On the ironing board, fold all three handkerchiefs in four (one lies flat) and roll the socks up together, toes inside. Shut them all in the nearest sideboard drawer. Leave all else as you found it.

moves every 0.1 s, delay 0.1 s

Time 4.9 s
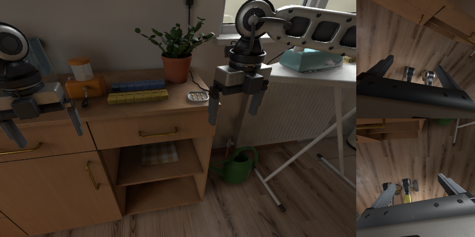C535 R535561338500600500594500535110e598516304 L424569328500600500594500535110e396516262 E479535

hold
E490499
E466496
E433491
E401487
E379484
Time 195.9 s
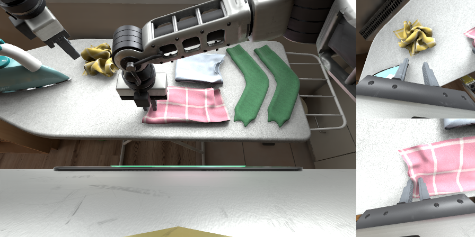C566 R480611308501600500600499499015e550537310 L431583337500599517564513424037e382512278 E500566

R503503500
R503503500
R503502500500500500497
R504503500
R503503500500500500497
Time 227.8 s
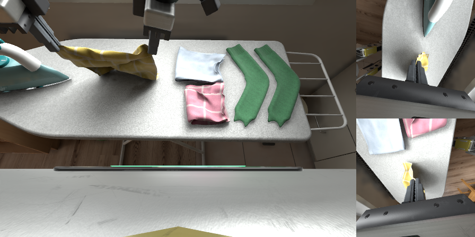C566 R485575326475597500499500400002e570523310 L430573326500600500501500600002e381508275 E500566

R500509483499500498500 L500510483
R500509483 L500510483
R500509484500500498500 L500509484
R500507486 L500507486
R500505490 L500505490
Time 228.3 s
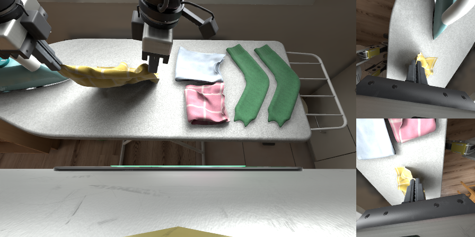C566 R485580317478598500499500400002e569525310 L430578317500600501501499600002e377512269 E500566

R500503495500500499500 L500503495
R500501498 L500501498
hold
hold
hold
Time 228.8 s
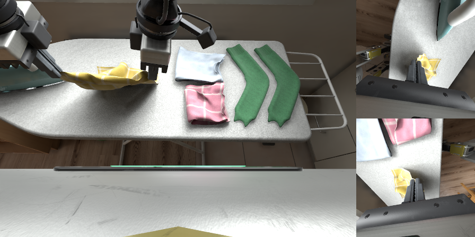C566 R485581314480598500499500400002e568525310 L430579314500600500501500600002e376513268 E500566

hold
L501500498
R501500499e500497500 L501500494
R501501498e501496500 L502500489
R501502498500500501500 L502501485e497499492
R501503498 L503501483
R501504497 L503501483
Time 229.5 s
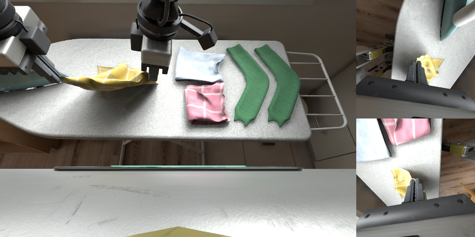C566 R486581313479598500499500400002e569524310 L431579310500600500501500600002e375513265 E500566

R501506496 L503502486
R501506496 L502503490499500500500
R501508496 L502504495
R501510495499500499500 L502506499498500500500
R501513495498499498500 L501509502498500500500
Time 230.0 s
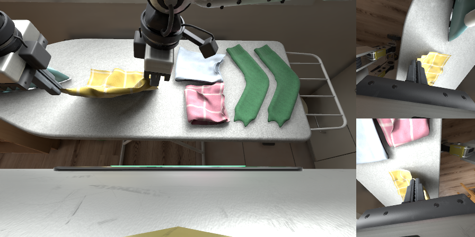C566 R486585312479598500499500400002e570526310 L432581304500600500501500600002e374514263 E500566

R501516495498499498500 L500512503498500500500
R500517496498500499500 L501513504497500500500
R501516496497500499500 L502512505497500500500
R502516497496499499500 L501512507496500500500
R502516498495499500500 L501513509496500500500
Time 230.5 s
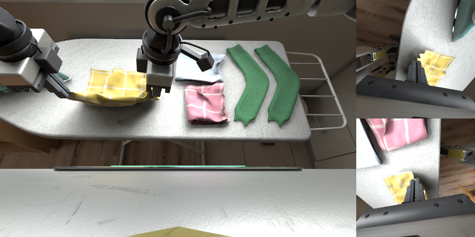C566 R487593309482598496500495400002e568530310 L433587305500600495501505600002e376514268 E500566

R501514499494499500500 L501512510495500500500
R500511501494499500500 L501511510494500500500
R500508502493499500500 L501510512493500500500
R500506504492499500500 L501509513492500500500
R500505506492499500500 L501509513492500500500
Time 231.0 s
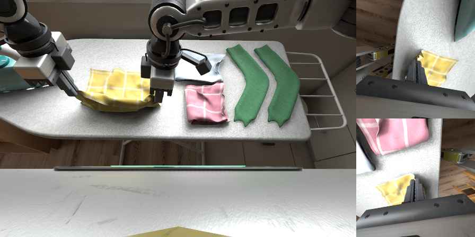C566 R487600309482597485502485401002e568536310 L434593311500599484501516599002e381514277 E500566

R500504507493498500500 L500509513492500500500
R500504507493498500500 L500509513492500500500
R500505507492499500500 L500509513492500500500e515502519
R500505508491499500500 L500509513492500500500
R500505508491498500500 L500509512492500500500
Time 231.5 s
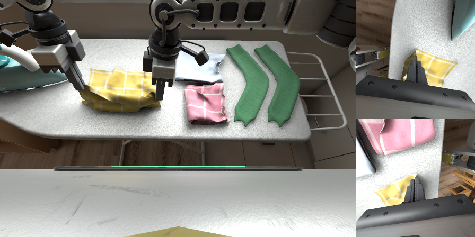C566 R487602312483594470504470405002e565540309 L434598318500595469501531595002e389516288 E500566

R500505507493498500500 L500509511493500500500
R500504506494499500500 L499508510494500500500
R500502504495500500500 L500505506495500500500
R500501502497500500500 L500503503
L500502502
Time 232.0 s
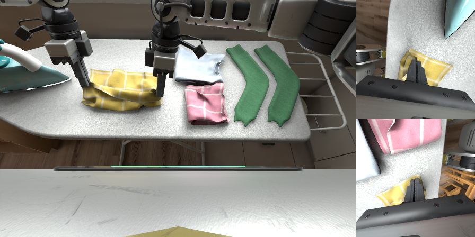C566 R487604316483589457506458410002e561543309 L434602323500590457501543590002e396520295 E500566

R500500500 L500501501500500500500
hold
hold
hold
hold
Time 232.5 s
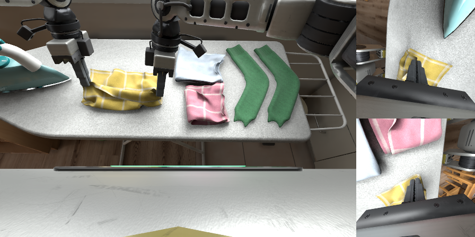C566 R487605316483589457507457410002e560543309 L434603324500590456501544590002e396520296 E500566

hold
R500501501499500500500 L500500501499500500500
R500501502 L499500502
R499501503499499500500 L499501504499500500500
R499500505499499500500 L499501506498500500500
R499501506498500500500 L499502508
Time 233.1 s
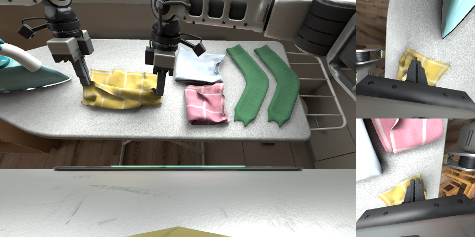C566 R487605317484588456507456410002e559543309 L434603325500589455501545589002e397521296 E500566

R499502507497500500500 L499502510498500500500
R499502507 L499502510498500500500
R499501507498499499500 L499503509498500500500
R499501507498499499500 L499504509498500500500
R499502507498499500500 L498504510497501501500
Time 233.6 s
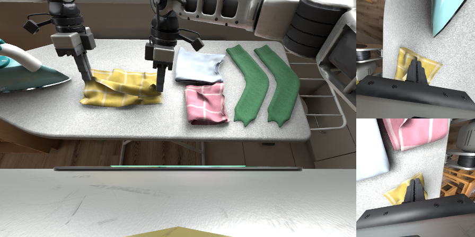C566 R486605321485586452508452412002e555544309 L433604330500588452501548588002e402523300 E500566

R499503507498500500500 L498504509
R499502507497500500500 L499504509498500500500
R499502506 L499504508498500500500
R499502505498500500500 L500504507498500500500
R500501503 L500502505
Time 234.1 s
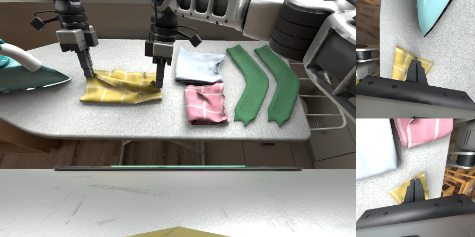C566 R486606324485584448508449414002e550545308 L433606334499585448501552585002e408527303 E500566

R500500502 L500501503499500500500
R500500501
hold
hold
R500500500499500500510 L500500500500500500504
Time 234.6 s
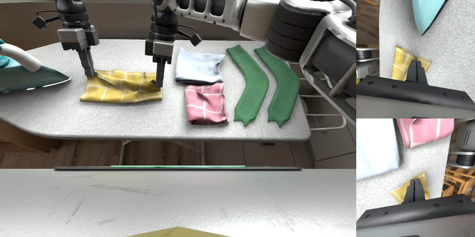C566 R486607325485584447508448415002e548545308 L433607336499585447501553585002e410529305 E500566

R500500500499500500505
L500500500500500500507
R500500500500499500503
hold
hold
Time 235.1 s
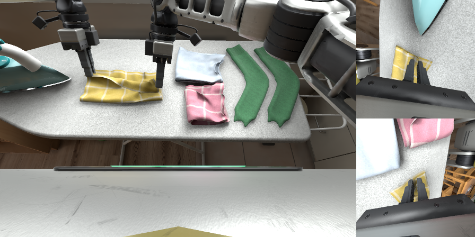C566 R486607325485583447509447415010e547545308 L433607336499585447501553585009e410529305 E500566

R500499501500500500509 L500500501500500500511
L500499501
R500498501500500500510 L500498501500500500509
R500497501 L500497501
R501495502503501499503 L499495502503500500503
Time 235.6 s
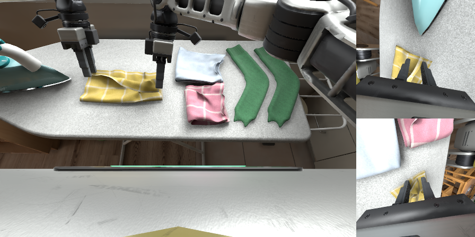C566 R486606326485583447509447415029e547545308 L433606336499585447501553585029e410529305 E500566

R502491503507501497500 L499491503507501499500
R504487504511502496500 L500487503511502498500
R503484504513502496500 L500484504513503498500
R503486503513501496500 L499484503513504498500e482480488
R502490501512501496500 L499487500511507498500e485481488
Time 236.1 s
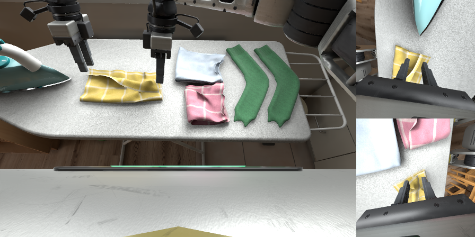C566 R487600327489592462504462408032e553539310 L432600338499592462505538592032e403522301 E500566

R501494500512501496500 L499490497510509498500
R501495499512501496500 L499491496510510498500
R501495497512500497500 L498491495510510497500
R501496495512500497500 L498492493510510497500
R500496495511501497500 L498494491509509498500
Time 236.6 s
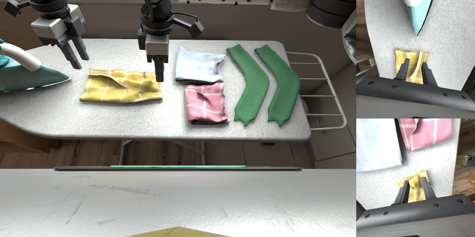C566 R488597327496599484501484401032e557532311 L431595336499598481523519595032e394515293 E500566

R500498494510501497500 L498497490508508498500
R500499495508500498500 L498498492506507499500
R500500496505500498500 L499499494504504499500
R500500498503500499500 L500500497502502499500
L500500499501501500500
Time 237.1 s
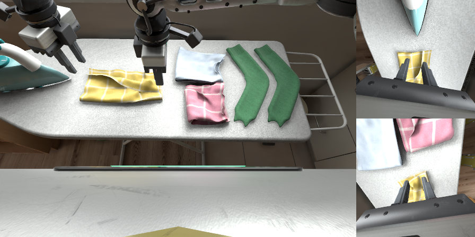C566 R488596324500600499499499400032e558528312 L431593332500600493534507594032e386514285 E500566

hold
L500500500
hold
R501499499 L500501500500501500503
R503498499500499500500 L501500499500502500500
R507496499500497500503 L503500498500505500509
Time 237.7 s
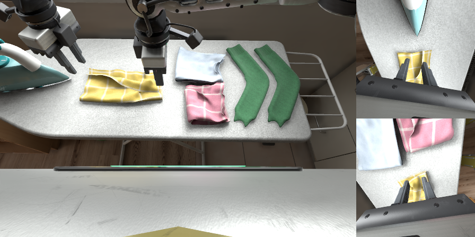C566 R488596324500600499500499400032e558527311 L431593332500600493536506593035e386514284 E500566

R511494499500495500500 L504501497501508500500
R516492499500494500500 L506502496501512499508
R519491498500493500500 L507502495501514499500
R522491498500492500504 L507502494502515500508
R523491499500491500500 L507503494502515500500
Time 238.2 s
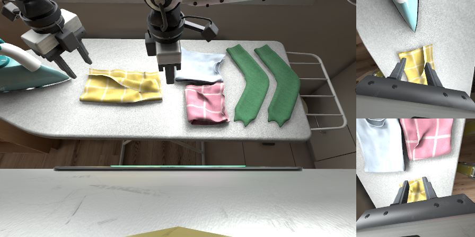C566 R496592323500600500510500401039e565525311 L434594330500600495554504584057e386514284 E500566

R524491499500491500500 L508504494501515499509
R525492499500492499500 L508504495501515499500e502498502
R525492499500492499504e522491494 L508504495502515500508
R526492499500491500500e524490492 L507504495502515500500
R527493499500491500500e524493491 L507505494501515499507
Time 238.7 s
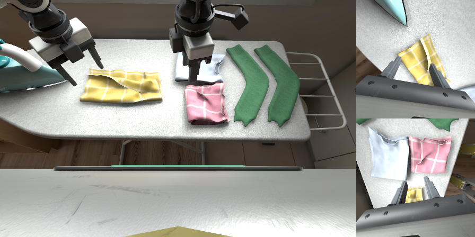C566 R508588322500600500525500403043e578522308 L437596327499600498573502568074e386514285 E500566

R528494500499491500500 L507505495501514499500
R528493501500491500500 L508504495501515500507
R530494500500490500500 L509505495500515500500
R531493500500490500500 L509505495500515500508
R532493500500490500500 L508506495500515500500
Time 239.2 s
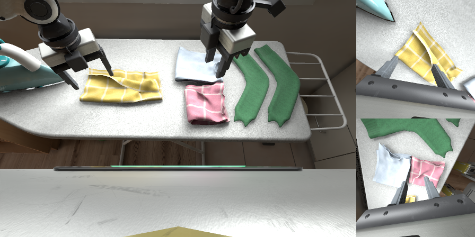C566 R525583322500600500543500410043e592519302 L442598324500600500590500543096e387515286 E500566

R533494500500490499500 L508507495500515500507
R534496500499490499500 L508508495500515500500
R535497500499490500500 L507509496500515500507
R535497500500490500500 L506510496500515500500
R532498500500491500500 L505512497500513500500
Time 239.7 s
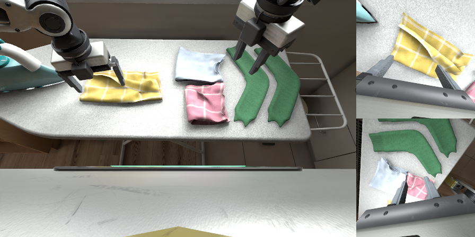C566 R543581322500600500559500420043e606518291 L446603321500600500599500516110e389517288 E500566

R529499500500491499500 L504514498500511500500e505503506
R523500500500492499500 L503514500500508500500e505501506
R515500500500495500500 L501510500500505500500e504504504
R508500500500498500500 L500506500500503500500e502503502
R503500500
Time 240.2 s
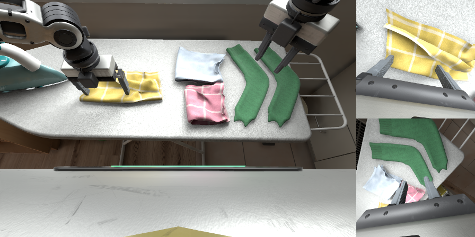C566 R555580322500600500569500428043e615519282 L447609321500600500600500499110e392519291 E500566

hold
hold
L501500501
L503500502
L505500504
L507500506
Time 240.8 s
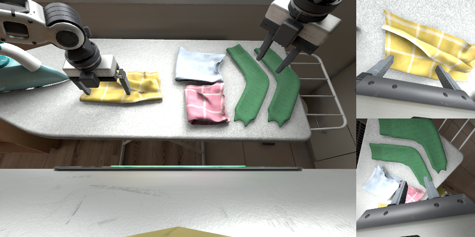C566 R556580322500600500570500428043e615519281 L448609321500600500600500499110e392519292 E500566

L508500507
L509500508
L510500508
L511500508
L511500508
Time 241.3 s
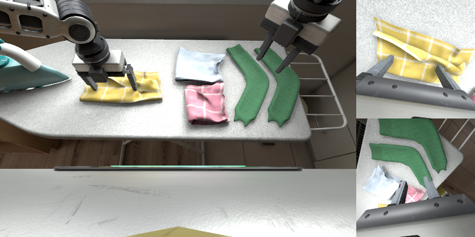C566 R556580322500600500569500428043e615519281 L453609325500600500600500499110e397519296 E500566

L510500508
L510500508
L511500508
L512500507
L511500507
